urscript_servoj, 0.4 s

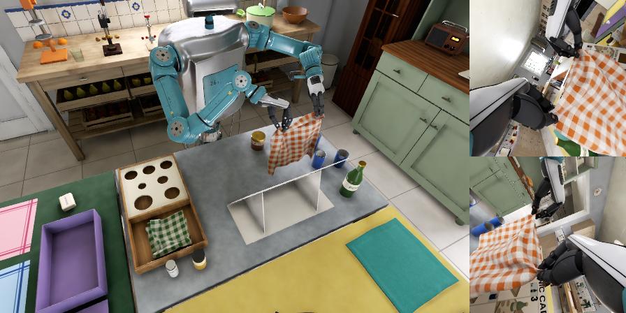R joints 63 19 -43 113 28 -84 7, 554 -48 338, 50 -7 -87, 64 70 31, 0, tips 15 35 126, 22 48 125, 4 48 125. L joints 75 45 -60 111 48 -55 17, 579 123 342, 50 -7 -87, -62 67 -41, 0, tips 16 -36 125, 21 -51 126, 5 -48 126. Torso joints 349. Base. Camera 973 -639 928, -52 45 -73, 64 77 2
servoj([1.0934, 0.3304, -0.7588, 1.9768, 0.4941, -1.4644, 0.1272]) # right
rq_move(255) # right
set_thumb([0.015, 0.035, 0.126]) # right
set_index([0.022, 0.048, 0.125]) # right
set_middle([0.004, 0.048, 0.125]) # right
servoj([1.3128, 0.7817, -1.0390, 1.9448, 0.8401, -0.9559, 0.2984]) # left
rq_move(255) # left
set_thumb([0.016, -0.036, 0.125]) # left
set_index([0.021, -0.051, 0.126]) # left
set_middle([0.005, -0.048, 0.126]) # left
set_torso([0.349])
set_base([0.000, 0.000, 0.0000])

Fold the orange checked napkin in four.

servoj([1.0911, 0.3351, -0.7557, 1.9826, 0.4963, -1.4651, 0.1275]) # right
set_thumb([0.017, 0.054, 0.120]) # right
set_index([0.020, 0.038, 0.121]) # right
set_middle([0.005, 0.044, 0.124]) # right
servoj([1.3145, 0.7785, -1.0397, 1.9476, 0.8362, -0.9613, 0.3019]) # left
set_thumb([0.016, -0.053, 0.119]) # left
set_index([0.020, -0.042, 0.122]) # left
set_middle([0.005, -0.043, 0.123]) # left
set_base([-0.029, -0.043, -0.0373])
